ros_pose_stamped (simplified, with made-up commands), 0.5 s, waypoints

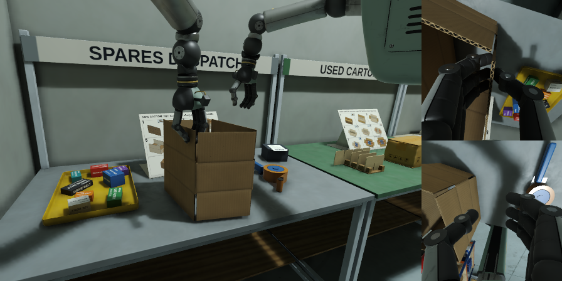R 637 -235 1161, 4 18 -98, -16 -97 -18, 39, tips 0 -29 144, 23 28 146, 0 28 147, -23 28 147. L 540 107 1083, 0 -6 -100, 18 98 -6, 0, tips 0 9 144, 23 -6 145, 0 -7 145, -23 -7 146. Base. Camera 17 515 1247, 70 -67 -25, -68 -73 3
right_pose: {position: {x: 0.6370, y: -0.2347, z: 1.1613}, orientation: {x: -0.993, y: 0.080, z: -0.010, w: 0.092}}
right_gripper: {position: 0.0394}
right_thumb: {thumb_x: 0.0000, thumb_y: -0.0289, thumb_z: 0.1444}
right_index: {index_x: 0.0230, index_y: 0.0282, index_z: 0.1465}
right_middle: {middle_x: 0.0000, middle_y: 0.0282, middle_z: 0.1465}
right_ring: {ring_x: -0.0230, ring_y: 0.0284, ring_z: 0.1471}
left_pose: {position: {x: 0.5399, y: 0.1071, z: 1.0830}, orientation: {x: 0.091, y: 0.995, z: -0.029, w: 0.002}}
left_gripper: {position: 0.0000}
left_thumb: {thumb_x: 0.0000, thumb_y: 0.0085, thumb_z: 0.1442}
left_index: {index_x: 0.0230, index_y: -0.0061, index_z: 0.1452}
left_middle: {middle_x: 0.0000, middle_y: -0.0066, middle_z: 0.1451}
left_ring: {ring_x: -0.0230, ring_y: -0.0068, ring_z: 0.1462}
base: {forward: 0.0000, left: 0.0000, turn_left: 0.000}

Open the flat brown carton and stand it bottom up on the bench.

right_pose: {position: {x: 0.6374, y: -0.2352, z: 1.1610}, orientation: {x: -0.993, y: 0.080, z: -0.010, w: 0.091}}
right_gripper: {position: 0.0399}
right_thumb: {thumb_x: 0.0000, thumb_y: -0.0292, thumb_z: 0.1444}
right_index: {index_x: 0.0230, index_y: 0.0284, index_z: 0.1465}
right_middle: {middle_x: 0.0000, middle_y: 0.0285, middle_z: 0.1465}
right_ring: {ring_x: -0.0230, ring_y: 0.0282, ring_z: 0.1472}
left_pose: {position: {x: 0.5354, y: 0.1082, z: 1.0831}, orientation: {x: 0.092, y: 0.995, z: -0.029, w: -0.002}}
left_thumb: {thumb_x: 0.0000, thumb_y: -0.0168, thumb_z: 0.1289}
left_index: {index_x: 0.0230, index_y: 0.0089, index_z: 0.1372}
left_middle: {middle_x: 0.0000, middle_y: 0.0054, middle_z: 0.1391}
left_ring: {ring_x: -0.0230, ring_y: 0.0080, ring_z: 0.1394}
